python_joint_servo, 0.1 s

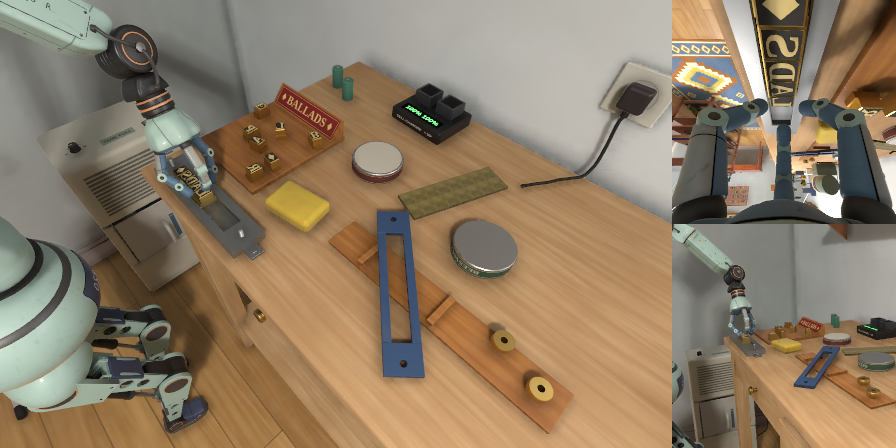R joints 0 0 127 -37 46 47, 357 -111 1044, 8 -43 -90, 92 -30 23, 33, tips 0 -29 147, 23 15 146, -14 8 142. Torso joints 277. Base. Camera 270 -696 1577, 36 52 -78, 82 -57 0
arm.servo_j([0.007, 0.007, 2.214, -0.640, 0.804, 0.814])
arm.gripper.move(0.033)
arm.move_thumb(0.000, -0.029, 0.147)
arm.move_index(0.023, 0.015, 0.146)
arm.move_middle(-0.014, 0.008, 0.142)
torso.move(0.277)
base.move(0.000, 0.000, 0.000)

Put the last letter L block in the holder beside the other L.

arm.servo_j([-0.006, 0.019, 2.117, -0.577, 0.830, 0.633])
arm.gripper.move(0.038)
arm.move_thumb(0.000, -0.028, 0.147)
arm.move_index(0.024, 0.014, 0.146)
arm.move_middle(-0.022, 0.013, 0.146)
